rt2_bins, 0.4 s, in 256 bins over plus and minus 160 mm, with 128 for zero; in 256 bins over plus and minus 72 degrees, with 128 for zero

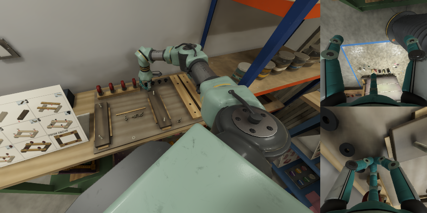R 591 -396 27, 0 0 -100, -27 96 0, 1, tips 0 -9 147, 7 4 147, -8 4 147. L 347 396 282, 0 0 -100, 0 -100 0, 142, tips 0 82 147, 71 -41 147, -71 -41 147. Base. Head -42 52. Camera 81 -50 598, 45 -42 -79, -68 -74 0

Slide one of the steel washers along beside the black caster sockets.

0 123 121 127 128 128 128 255 128 128 128 128 128 128 128 128 128 128 128 128 128 128 128 0 128 128 128 128 128 128 128 128 128 128 128 128 128 128
